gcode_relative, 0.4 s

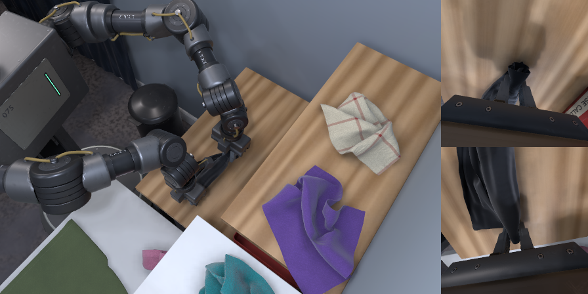R 585 8 820, 1 -1 -100, 98 -19 1, 18. L 631 187 821, -1 -12 -99, 98 -19 1, 18. Base. Camera 858 -269 1842, -23 41 -88, 90 44 -3

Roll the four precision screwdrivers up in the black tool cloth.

T1 G91 G1 X6.5 Y-0.6 Z16.0 A-0.2 B-2.0 C-0.1 S12.8
T2 G91 G1 X4.1 Y-0.4 Z16.0 A-0.5 B-2.0 C0.0 S12.9
